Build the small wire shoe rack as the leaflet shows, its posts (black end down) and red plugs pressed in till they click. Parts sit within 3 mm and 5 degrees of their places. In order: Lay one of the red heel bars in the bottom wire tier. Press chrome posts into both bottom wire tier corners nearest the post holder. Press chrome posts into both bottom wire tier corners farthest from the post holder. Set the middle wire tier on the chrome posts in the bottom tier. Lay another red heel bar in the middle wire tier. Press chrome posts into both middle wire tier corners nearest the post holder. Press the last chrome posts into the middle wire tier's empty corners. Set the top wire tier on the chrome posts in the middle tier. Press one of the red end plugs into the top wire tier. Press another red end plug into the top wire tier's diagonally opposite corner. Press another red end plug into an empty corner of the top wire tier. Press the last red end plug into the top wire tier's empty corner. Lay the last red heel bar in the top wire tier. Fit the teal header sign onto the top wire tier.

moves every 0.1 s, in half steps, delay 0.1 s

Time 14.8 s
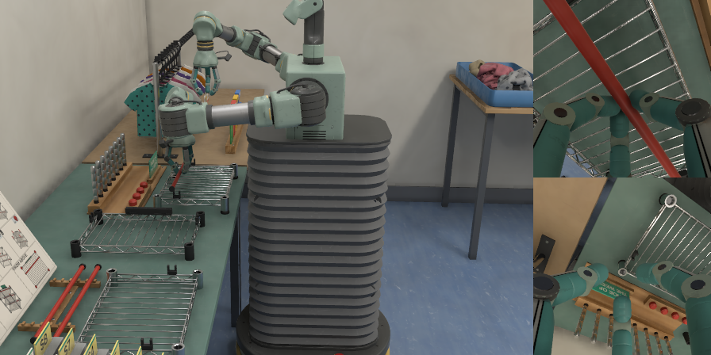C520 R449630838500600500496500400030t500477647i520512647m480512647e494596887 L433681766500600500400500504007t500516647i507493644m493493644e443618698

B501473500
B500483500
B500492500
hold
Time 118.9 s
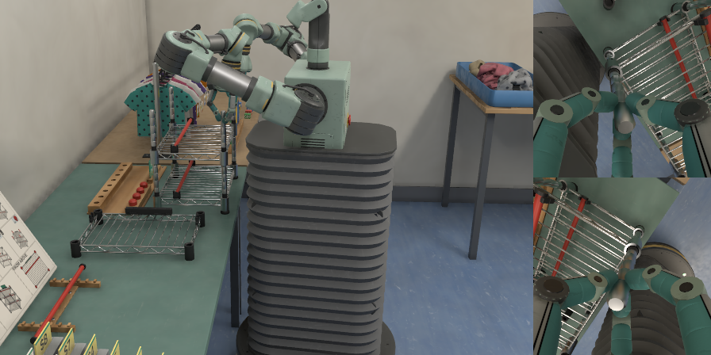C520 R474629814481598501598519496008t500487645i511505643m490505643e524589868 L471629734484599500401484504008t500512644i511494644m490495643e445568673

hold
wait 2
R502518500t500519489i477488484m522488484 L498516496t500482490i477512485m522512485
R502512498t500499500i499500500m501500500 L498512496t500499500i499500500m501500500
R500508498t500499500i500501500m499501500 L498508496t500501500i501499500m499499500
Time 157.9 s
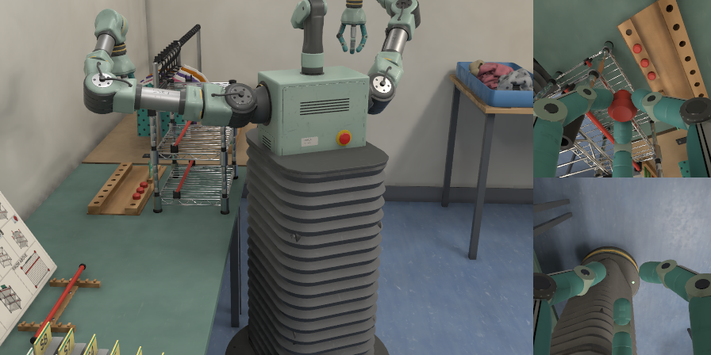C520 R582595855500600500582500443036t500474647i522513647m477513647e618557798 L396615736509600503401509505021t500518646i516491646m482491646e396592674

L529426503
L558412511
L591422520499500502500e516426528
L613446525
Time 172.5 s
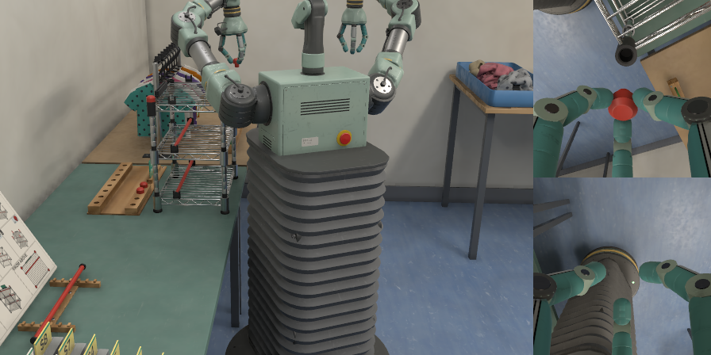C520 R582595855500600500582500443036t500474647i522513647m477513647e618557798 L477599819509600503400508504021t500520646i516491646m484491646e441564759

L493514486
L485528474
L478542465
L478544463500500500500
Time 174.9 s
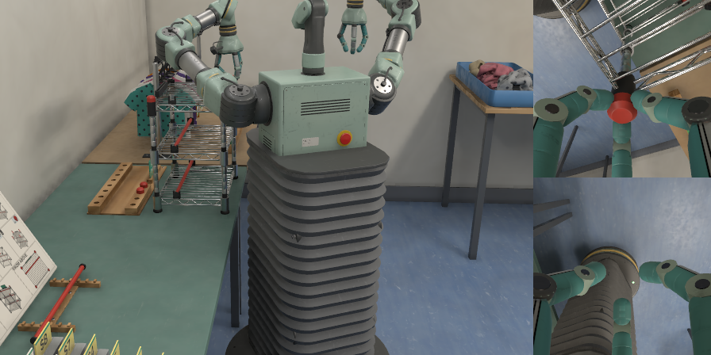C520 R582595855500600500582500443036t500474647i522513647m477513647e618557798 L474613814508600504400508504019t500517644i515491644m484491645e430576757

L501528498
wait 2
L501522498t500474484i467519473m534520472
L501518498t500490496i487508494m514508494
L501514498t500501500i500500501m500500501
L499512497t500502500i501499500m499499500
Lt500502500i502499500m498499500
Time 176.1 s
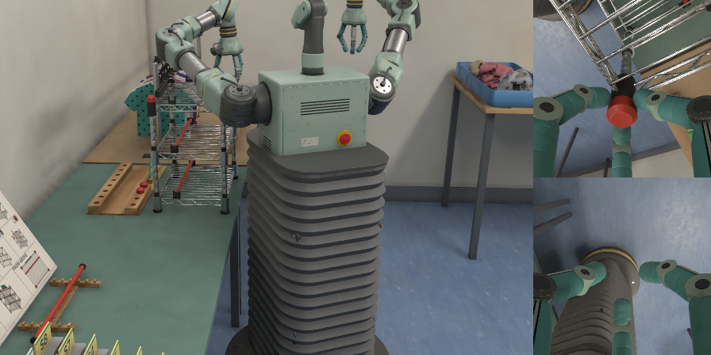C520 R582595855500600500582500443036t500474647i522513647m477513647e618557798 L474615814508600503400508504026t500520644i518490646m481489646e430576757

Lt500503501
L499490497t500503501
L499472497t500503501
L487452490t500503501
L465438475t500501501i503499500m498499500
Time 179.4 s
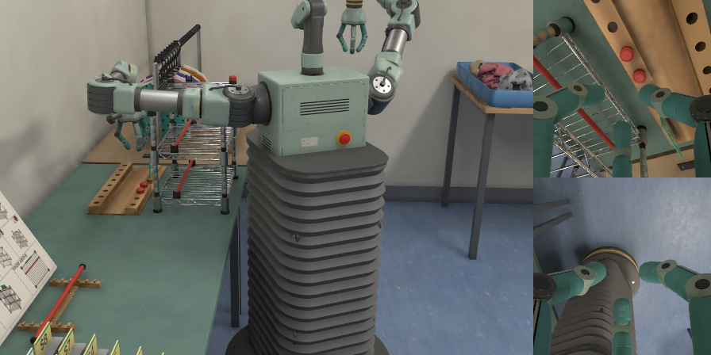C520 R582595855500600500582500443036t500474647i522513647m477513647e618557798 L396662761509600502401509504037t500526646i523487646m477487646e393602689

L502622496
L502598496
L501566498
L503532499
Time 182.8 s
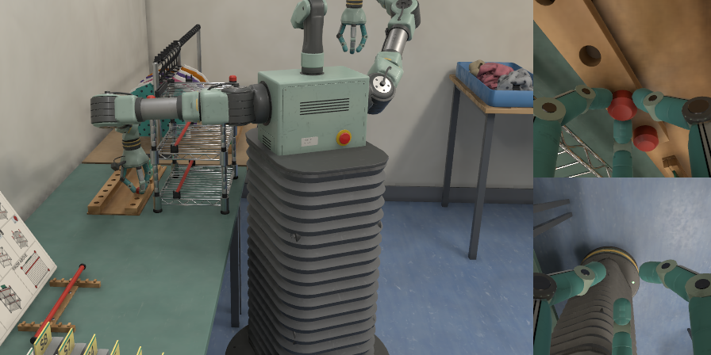C520 R582595855500600500582500443036t500474647i522513647m477513647e618557798 L397698762510599503401510504021t500519646i516491645m484492645e393613694

L503464499
L503452499
L503430499
L503406499
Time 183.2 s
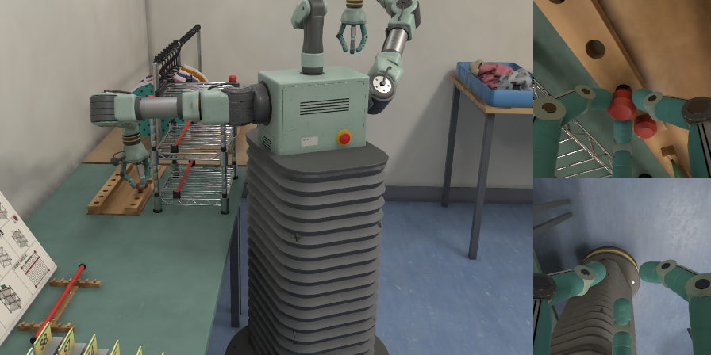C520 R582595855500600500582500443036t500474647i522513647m477513647e618557798 L397691761510599503401510505021t500519645i516491645m484491645e393611692

L500380500
L503366499
L503358499e502456496
L503356499e503450499
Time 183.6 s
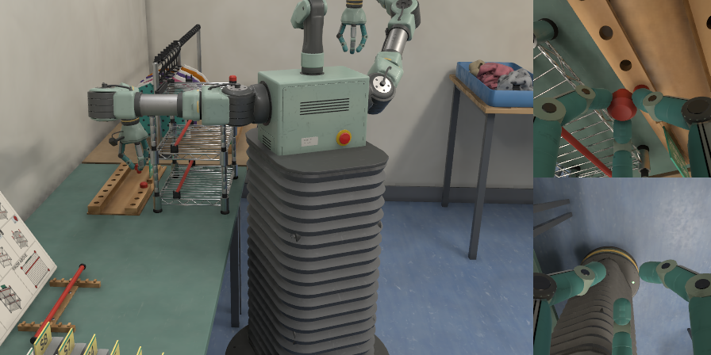C520 R582595855500600500582500443036t500474647i522513647m477513647e618557798 L397671762510599504401509504021t500519645i516491645m484491645e393605689

L503354499
L503356499
L503356499
L501356498
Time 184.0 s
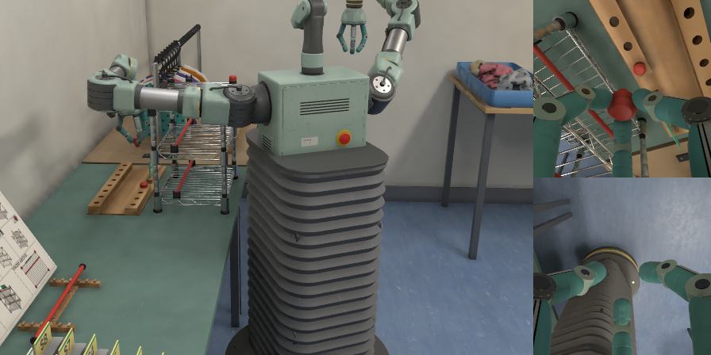C520 R582595855500600500582500443036t500474647i522513647m477513647e618557798 L397648762510599504401509504021t500519645i516491645m484491645e393597689

L503354499499500502500
L503354499
L503356499
L504356502
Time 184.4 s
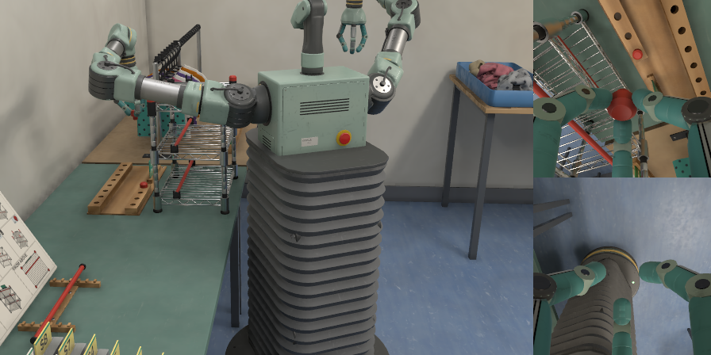C520 R582595855500600500582500443036t500474647i522513647m477513647e618557798 L397625762509600504400509504021t500519645i516491645m484491645e395587692

L510360513
L517368531
L531394562
L542424591
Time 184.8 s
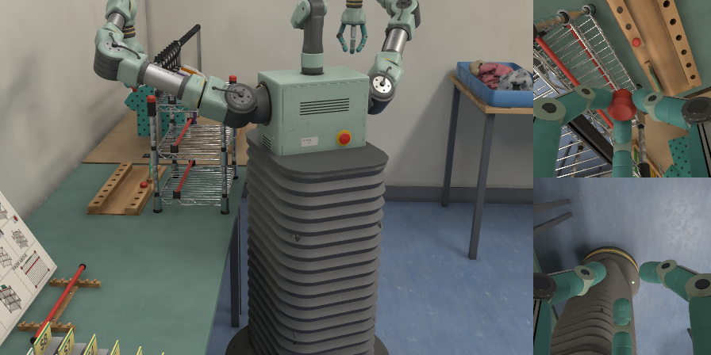C520 R582595855500600500582500443036t500474647i522513647m477513647e618557798 L399604766509600503400509504021t500519645i516491645m484491645e400573700

L553458613
L557482623499500502500
L558494628
L558498628
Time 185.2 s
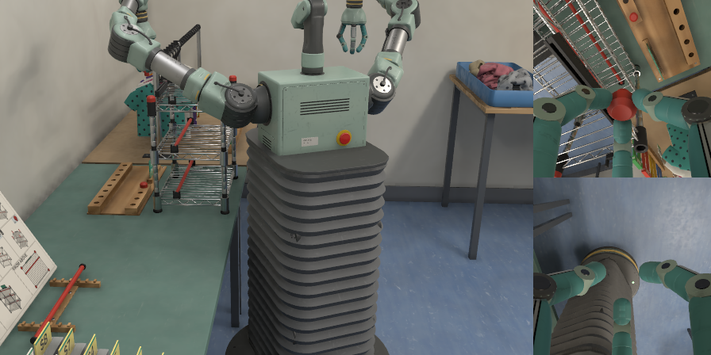C520 R582595855500600500582500443036t500474647i522513647m477513647e618557798 L407599785508600502400508504021t500519645i516491645m484491645e407567719

L558498628
L558498626
L557498623
L554498615
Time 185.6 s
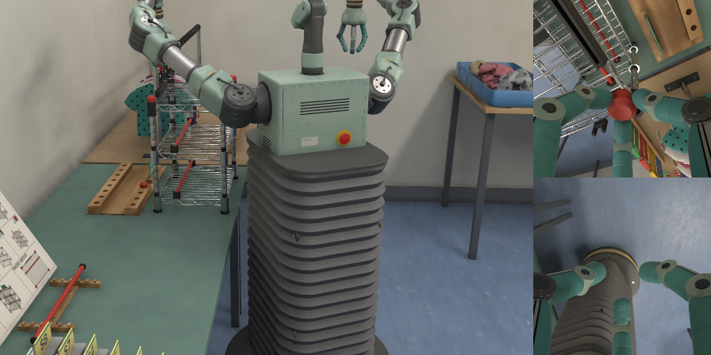C520 R582595855500600500582500443036t500474647i522513647m477513647e618557798 L416599807509600502400508504021t500519645i516491645m484491645e419565740

L545500594
L534498570
L521498539
hold
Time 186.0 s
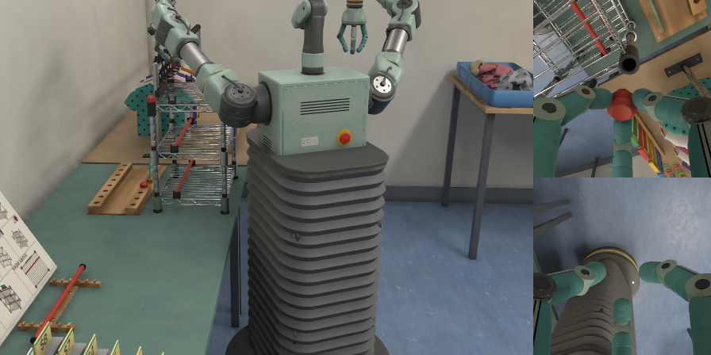C520 R582595856500600500582500443036t500474647i522513647m477513647e618557798 L423599821508600502400508504021t500519645i516491645m484491645e435565755

hold
hold
hold
hold
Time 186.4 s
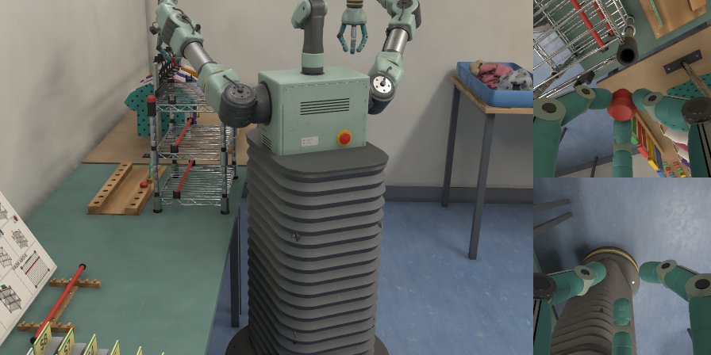C520 R582595855500600500582500443036t500474647i522513647m477513647e618557798 L423599822508600503400508504021t500519645i516491645m484491645e436565756

hold
L493516484
L485532474499500502500
L478544463
L477546462
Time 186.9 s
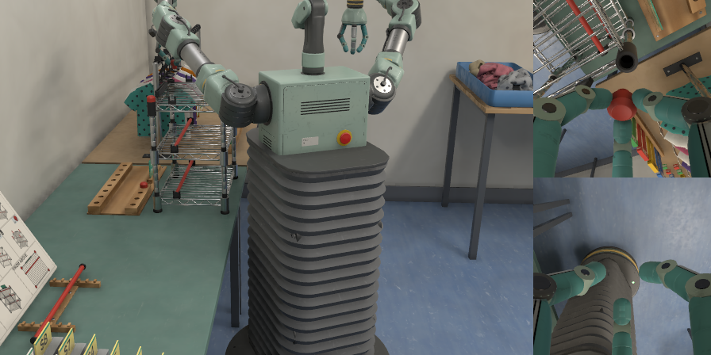C520 R582595855500600500582500443036t500474647i522513647m477513647e618557798 L421602819507600502400507504021t500519645i516491645m484491645e429567752

L484540472
L492532484t500485493i483510491m516508492
L500524494
L502518496
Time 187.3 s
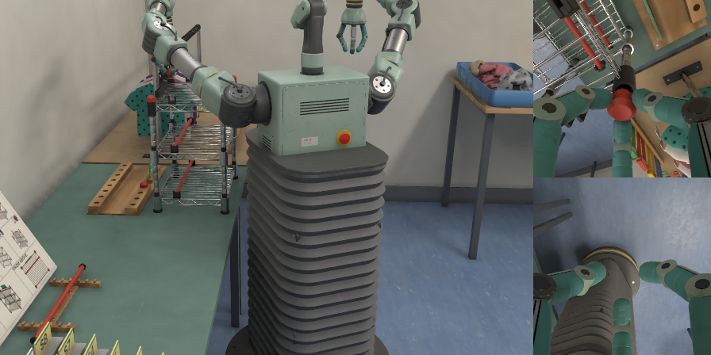C520 R582595855500600500582500443036t500474647i522513647m477513647e618557798 L419609816507600502400507504021t500518645i516490645m484491645e422571747

L502512496
hold
hold
hold
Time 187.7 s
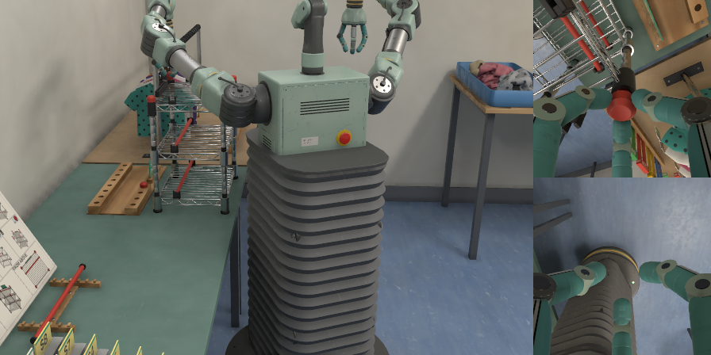C520 R582595855500600500582500443036t500474647i522513647m477513647e618557798 L419610816507600502400507504021t500518645i516490645m484491645e421572747

L502506496t500477487i472517480m528516481
L502514496t500466476i461523463m539522464
L502524496t500465475i461524462m540522463
L502530496
L502524494t500466475
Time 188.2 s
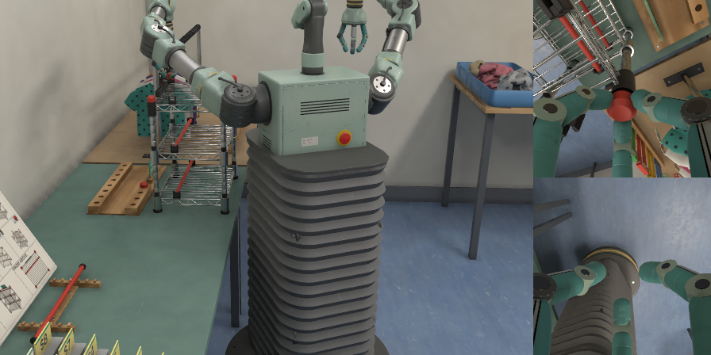C520 R582595855500600500582500443036t500474647i522513647m477513647e618557798 L419612816507600502400507504019t500517645i516491645m484491645e421573747

L502524494i461524462
L502528494
L502530496t500467476i461523462m540523462
L502530496
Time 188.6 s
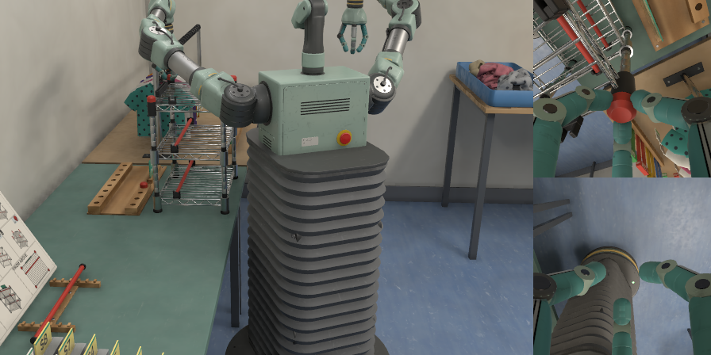C520 R582595855500600500582500443036t500474647i522513647m477513647e618557798 L419613816507600504400507504019t500517644i515491644m484491644e419574746

L502530496
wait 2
L502522496t500474484i469519475m533518474
L502518496t500490496i488507494m513507494
L502514496t500501500i500500501m500500501
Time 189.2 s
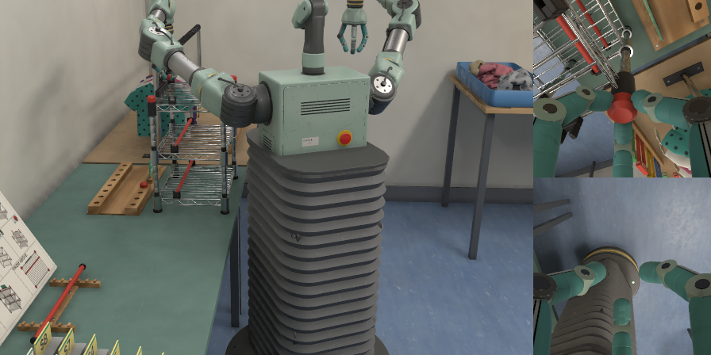C520 R582595855500600500582500443036t500474647i522513647m477513647e618557798 L419613816507600504400507504019t500518644i515491644m484492644e419574746

L500514496t500501500i501499500m499499500
L500512496t500502500i502499500m499499500
hold
Li501499500
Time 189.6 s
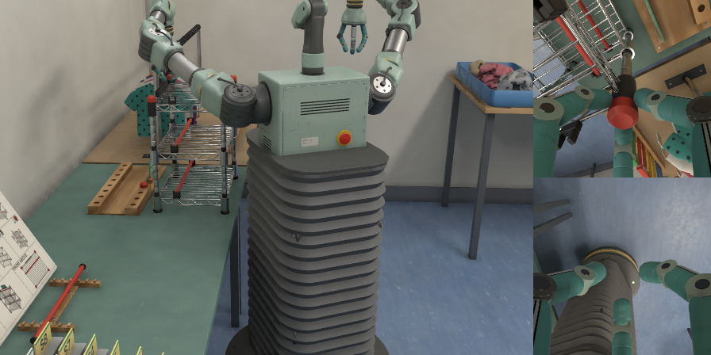C520 R582595856500600500582500443036t500474647i522513647m477513647e618557798 L419615816507600502400507504025t500521645i517490644m481491645e419575746

L502496496
hold
Lm501500500
L502488496
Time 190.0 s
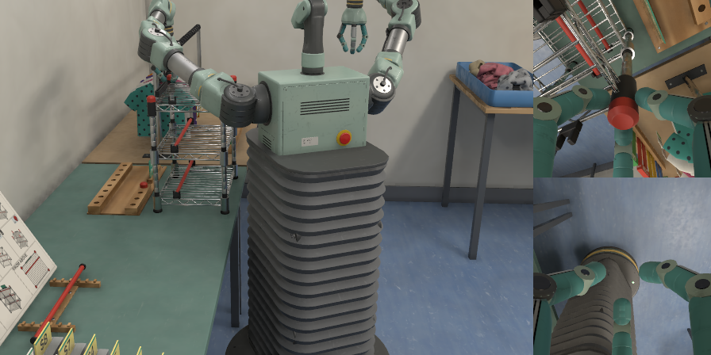C520 R582595855500600500582500443036t500474647i522513647m477513647e618557798 L419615816507600502400507504026t500522645i517489644m481491645e419575746

L502468496
L502438496m501500499
L500410496
L490408476m499499500
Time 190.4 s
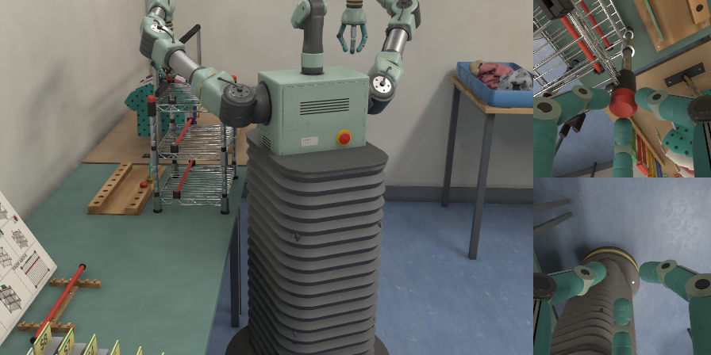C520 R582595855500600500582500443036t500474647i522513647m477513647e618557798 L419610816508600502400507504026t500522645i518489644m482491645e421572747

L472430441501500498500t500502501i503499501m497498501
L452466402t500503502i504498502m496497502
L436498378t500504502i504498502
L429518367i503499501m498498501
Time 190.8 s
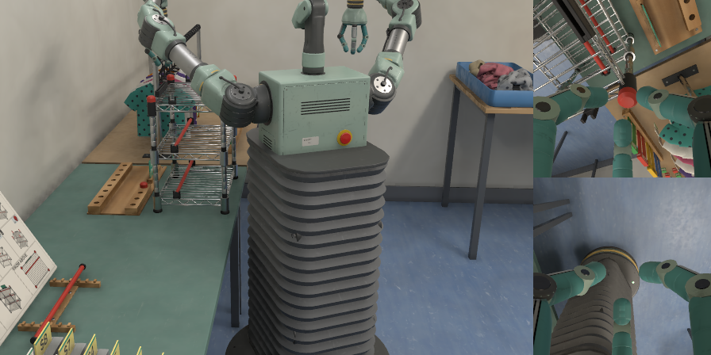C520 R582595855500600500582500443036t500474647i522513647m477513647e618557798 L413599804508600503400508504033t500525646i521488646m478488646e417565736

L431526368
L436538372t500501500
L443554381
L454582401
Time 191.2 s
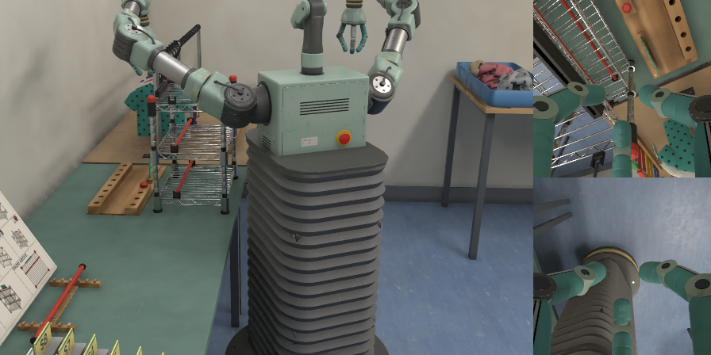C520 R582595855500600500582500443036t500474647i522513647m477513647e618557798 L402605783508600503400508504036t500526647i522487646m478487646e404571716

L468608431
L480630459499500497500
L492640482
L499646491
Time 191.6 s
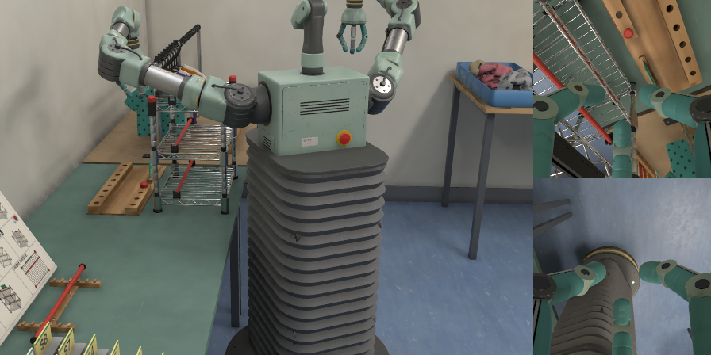C520 R582595855500600500582500443036t500474647i522513647m477513647e618557798 L397622775509600503400509504036t500526647i522487646m478487646e398580706

L502646496
L503646497
L503646497
L503646497
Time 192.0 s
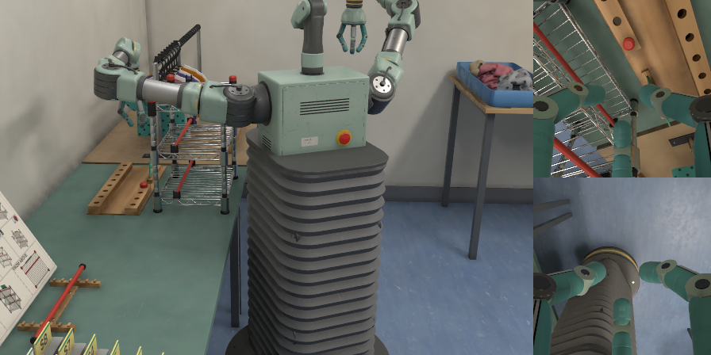C520 R582595855500600500582500443036t500474647i522513647m477513647e618557798 L397649774509600502401509504036t500526647i522487646m478487646e394597703

L502646496
L502644496503500499500
L502640496
L502624496
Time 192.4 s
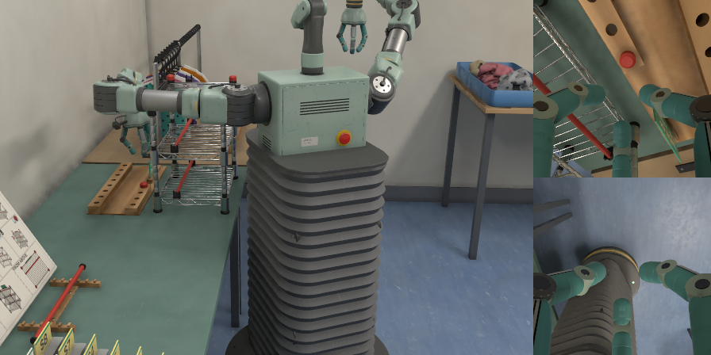C520 R582595855500600500582500443036t500474647i522513647m477513647e618557798 L397674774510599503401510504036t500526647i522487646m478487646e393607702

L503600499
L503566499
L503534499
L501512498500500500500
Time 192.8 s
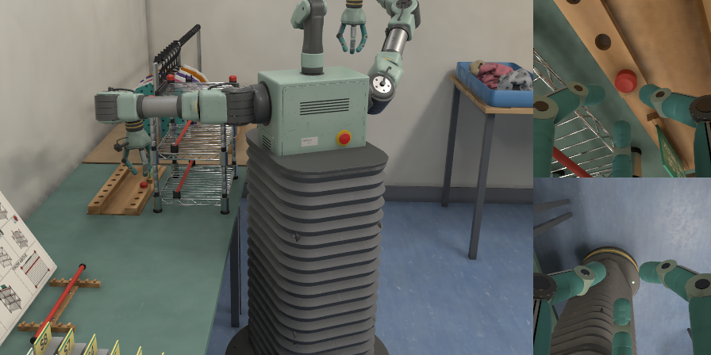C520 R582595855500600500582500443036t500474647i522513647m477513647e618557798 L397687774510599503401510504036t500526647i522487646m478487646e394613703

hold
hold
L503496499
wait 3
L503496499
hold
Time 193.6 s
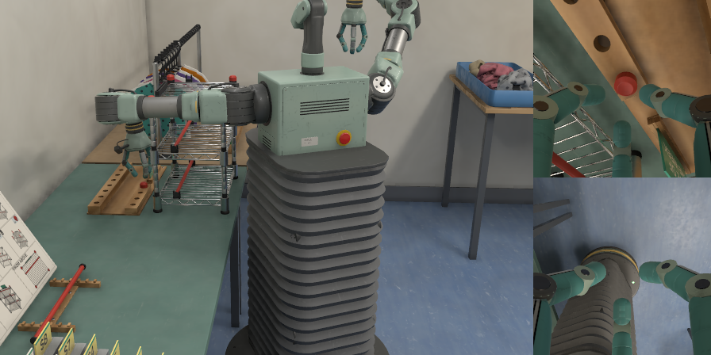C520 R582595855500600500582500443036t500474647i522513647m477513647e618557798 L398688774510599503401510504036t500526647i522487646m478487646e394613704

hold
L503510499
L502524501
L500538500
L500540500
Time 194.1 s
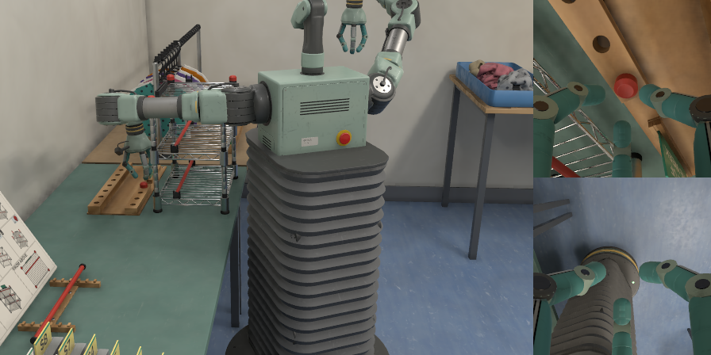C520 R582595855500600500582500443036t500474647i522513647m477513647e618557798 L398691774510599503401510504036t500526647i522487646m478487646e394614704

L501540498
L503534499
L503524497
hold
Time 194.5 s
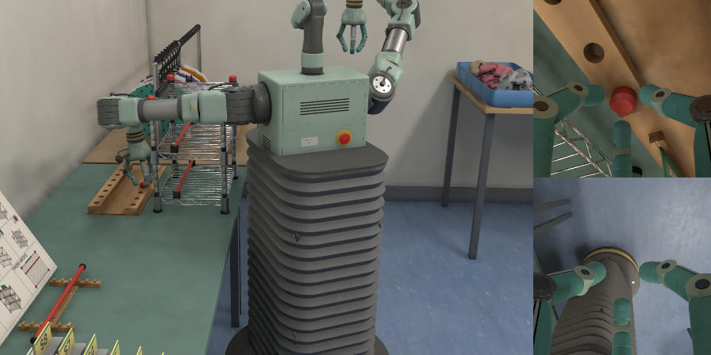C520 R582595855500600500582500443036t500474647i522513647m477513647e618557798 L398697774510599503401510504036t500526647i522487646m478487646e394617705

L501502498
Lt500496500i497502500m503502500
Lt500494500i496502500m504502500
Lt500494498i492504497m508505497
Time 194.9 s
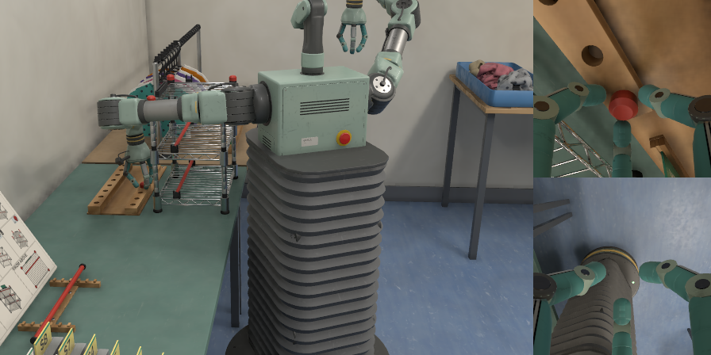C520 R582595855500600500582500443036t500474647i522513647m477513647e618557798 L398698774510599503401510504031t500523647i520488646m480488646e394618705

Lt500487495i484509493m516509493
Lt500484493i481511490m520511490
Lm517509491
hold
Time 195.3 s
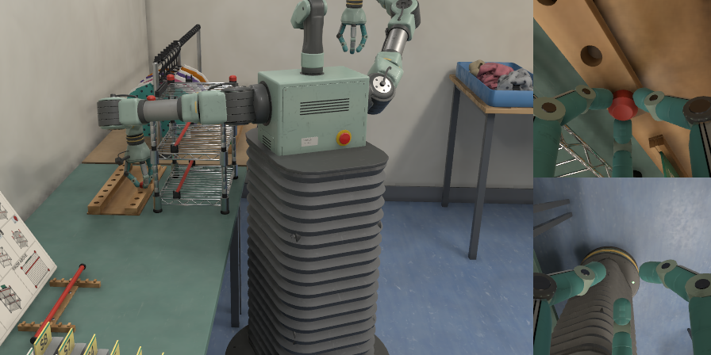C520 R582595855500600500582500443036t500474647i522513647m477513647e618557798 L397698774510599503401510504021t500520646i516491645m484491645e394617705

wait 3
L503490499
L503478499
L503466499
L503452499
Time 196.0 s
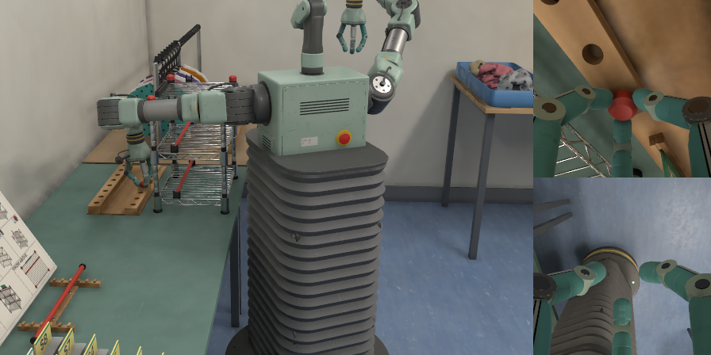C520 R582595855500600500582500443036t500474647i522513647m477513647e618557798 L398696774510599503401510504021t500519646i516491645m484491645e394617705

L503428497502504501500e496464498
L501400498502510501500e496452494
L501374498500520500500
L501358498499526502500
